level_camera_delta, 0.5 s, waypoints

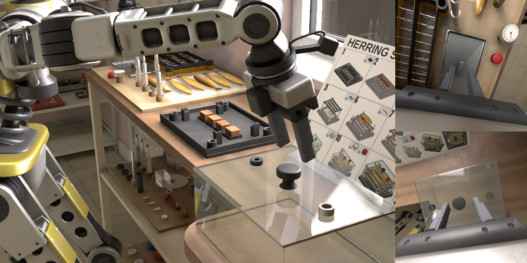R 134 336 783, 27 95 14, 44 0 -90, 55. L -238 462 1940, 9 98 -19, -89 -1 -45, 29. Base. Camera 539, -1 37 93, 100 3 0

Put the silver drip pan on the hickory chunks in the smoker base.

R500500500 L499542500500499499500 B500500500
